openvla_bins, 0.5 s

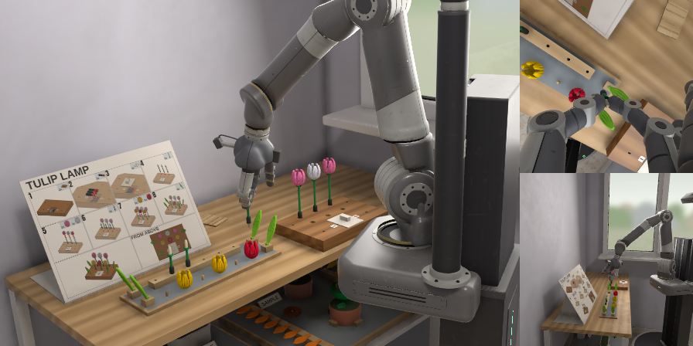R -30 64 1821, -12 87 48, 27 -44 86, 1, tips 0 -13 175, 30 107 170, 0 11 178, -30 108 170. Base. Camera 1608, -6 -94 -33

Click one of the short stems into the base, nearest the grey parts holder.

183 91 142 134 194 151 0 128 128 128 128 121 131 128 128 128 128 123 131 128 128 128
